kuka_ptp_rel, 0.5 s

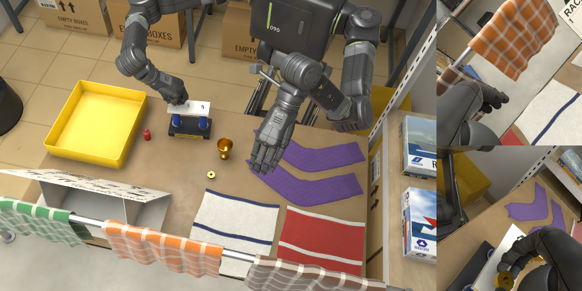R joints 81 48 -70 83 118 -96 -82, 450 -224 162, 0 0 -100, -50 87 0, 16, tips 15 30 124, 26 61 126, 7 61 125, -10 43 56, -22 42 51. L joints 82 18 -34 84 37 -112 32, 584 155 342, 0 0 -100, -100 0 0, 96, tips 15 12 123, 21 -106 124, 4 -106 125, -13 -107 122, -28 -104 102. Torso joints 292. Base. Camera 1099 304 1173, -47 -26 -84, -50 87 1

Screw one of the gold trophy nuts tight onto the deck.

R: PTP_REL {A1 -0.20, A2 -0.18, A3 -0.06, A4 -0.30, A5 -0.19, A6 0.13, A7 -0.26}
R: GRIP(1.1)
